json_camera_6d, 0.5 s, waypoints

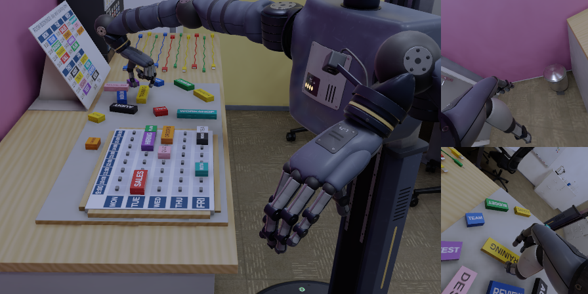R -262 -213 1649, -3 89 46, 100 1 4, 22, tips 15 21 124, 15 73 125, 6 43 74, -10 40 66, -21 39 59. L 110 92 616, -3 89 46, 88 -20 44, 96, tips 15 12 123, 21 -106 124, 4 -106 125, -13 -107 122, -28 -104 102. Base. Camera 638, 3 -89 -46
{"right": {"position": [-0.262, -0.213, 1.649], "rotation": [-0.030, -0.457, 0.889, 0.999, 0.013, 0.040], "gripper": 0.022, "thumb": [0.015, 0.021, 0.124], "index": [0.015, 0.073, 0.125], "middle": [0.006, 0.043, 0.074], "ring": [-0.010, 0.040, 0.066], "little": [-0.021, 0.039, 0.059]}, "left": {"position": [0.110, 0.092, 0.616], "rotation": [-0.482, -0.418, 0.770, 0.876, -0.199, 0.440], "gripper": 0.096, "thumb": [0.015, 0.012, 0.123], "index": [0.021, -0.106, 0.124], "middle": [0.004, -0.106, 0.125], "ring": [-0.013, -0.107, 0.122], "little": [-0.028, -0.104, 0.102]}, "base": [0.000, 0.000, 0.000]}

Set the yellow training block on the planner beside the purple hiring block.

{"right": {"position": [-0.263, -0.199, 1.658], "rotation": [-0.034, -0.462, 0.886, 0.999, 0.016, 0.046], "gripper": 0.028, "thumb": [0.015, 0.016, 0.124], "index": [0.015, 0.077, 0.125], "middle": [0.006, 0.043, 0.074], "ring": [-0.010, 0.040, 0.065], "little": [-0.021, 0.039, 0.059]}, "left": {"position": [0.111, 0.091, 0.616], "rotation": [-0.482, -0.418, 0.770, 0.875, -0.199, 0.440], "gripper": 0.096, "thumb": [0.015, 0.012, 0.123], "index": [0.021, -0.106, 0.124], "middle": [0.004, -0.106, 0.125], "ring": [-0.013, -0.107, 0.122], "little": [-0.028, -0.104, 0.102]}, "base": [0.000, 0.000, 0.000]}
